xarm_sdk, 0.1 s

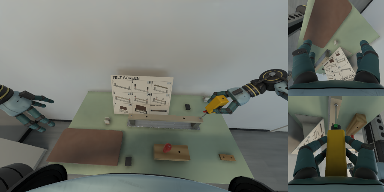R 416 -344 259, -11 66 -74, -98 -18 -1, 35, tips 18 -26 130, 19 26 131, -19 27 131, -19 -25 131. L 301 430 312, 11 -14 -98, 82 58 0, 112, tips 19 66 131, 19 -66 131, -19 -66 131, -19 66 131. Base. Camera 126 5 679, 63 3 -78, 5 -100 0
right.set_servo_cartesian([416.1, -343.9, 259.2, -179.2, 42.2, -79.3])
right.set_gripper_position(268)
right.move_thumb(18.3, -25.5, 130.3)
right.move_index(18.6, 26.0, 130.8)
right.move_middle(-18.6, 26.6, 130.8)
right.move_ring(-18.6, -24.8, 130.8)
left.set_servo_cartesian([300.9, 429.6, 312.1, 179.9, 10.3, 125.4])
left.set_gripper_position(850)
left.move_thumb(18.6, 66.1, 131.0)
left.move_index(18.6, -66.1, 131.1)
left.move_middle(-18.6, -66.1, 131.0)
left.move_ring(-18.6, 66.1, 131.0)
base.move(0.0, 0.0, 0.0)

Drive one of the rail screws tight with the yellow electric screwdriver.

right.set_servo_cartesian([416.0, -343.6, 254.9, -179.4, 42.1, -79.4])
right.set_gripper_position(154)
right.move_thumb(18.4, -3.2, 123.0)
right.move_index(18.6, -10.4, 113.1)
right.move_middle(-18.6, -10.2, 113.0)
right.move_ring(-18.6, 10.3, 114.7)
left.set_servo_cartesian([301.4, 429.2, 312.1, 179.8, 10.3, 125.4])
base.move(-0.1, -0.1, 0.0)
